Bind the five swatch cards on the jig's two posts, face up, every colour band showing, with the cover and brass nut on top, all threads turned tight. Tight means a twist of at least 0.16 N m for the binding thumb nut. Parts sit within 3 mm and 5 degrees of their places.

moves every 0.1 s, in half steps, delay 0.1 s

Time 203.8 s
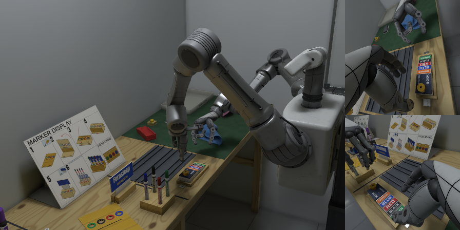C523 R529696645497574433400499504033t513517634i516585636m507547580r489544572e629625713 L505688601501600500500500400058t512486634i525412635m506412635r489457571e521566534

R509478513 Le501498502
R505490506 L500498500
hold
hold
hold
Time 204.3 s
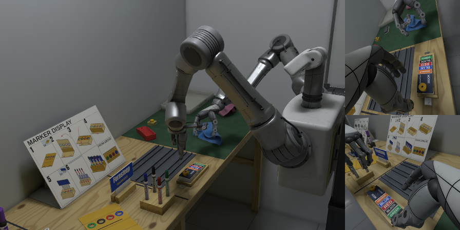C523 R531691649497574433400499504039t512513634i516588636m507547580r489544572e629610709 L504686601501600500500500400059t512487634i525412635m506412635r489457571e522565533

hold
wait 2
R500500494
R500500492
hold
hold
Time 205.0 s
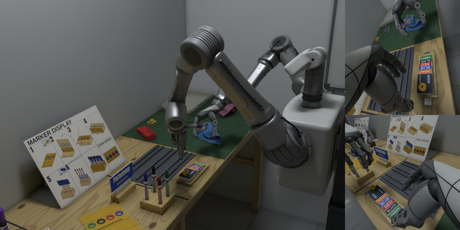C523 R531691648497574433400500504039t512513634i516588636m507547580r489544572e629611709 L504687601501600500500500400059t512487634i525412635m506412635r489457571e522565533

hold
hold
hold
hold
hold
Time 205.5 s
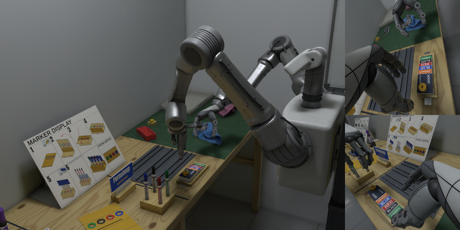C523 R531691648497574433400500504039t512513634i516588636m507547580r489544572e629611710 L504687601501600500500500400059t512487634i525412635m506412635r489457571e522565533

hold
hold
hold
hold
hold
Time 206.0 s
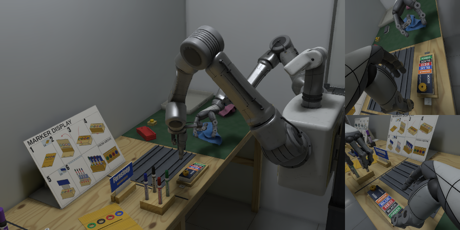C523 R531691648497574433400500504039t512513634i516588636m507547580r489544572e629611710 L504687601501600500500500400059t512487634i525412635m506412635r489457571e522565533

done
